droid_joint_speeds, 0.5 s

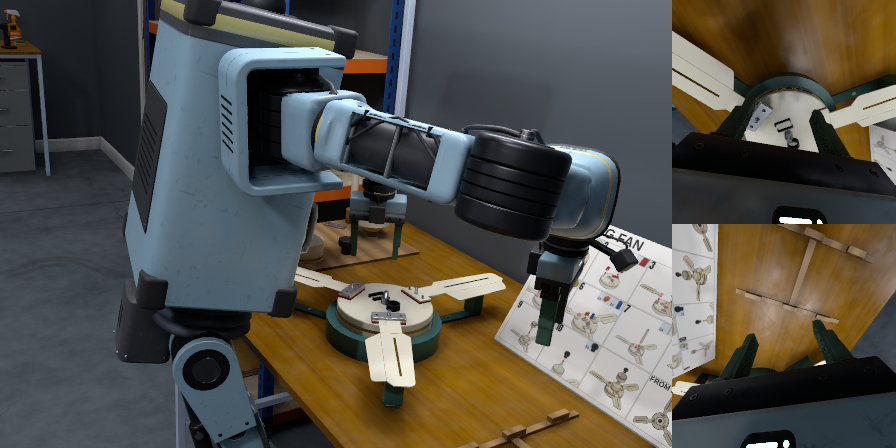R joints 103 73 -107 115 -96 77 -88, 381 -379 205, 0 0 -100, -76 -65 0, 74. L joints 78 29 -93 124 65 -91 -20, 299 82 146, 2 2 -100, 90 -43 1, 73. Torso joints 506. Base. Camera -259 -1112 668, 34 88 -34, 94 -34 6

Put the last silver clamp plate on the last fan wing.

[0.00, 0.00, 0.00, 0.00, 0.00, 0.00, 0.00, 0.33, 0.07, 0.69, -0.01, 0.16, 0.00, 0.15, -0.65, 0.33, 0.000, 0.000, 0.000, 0.000]
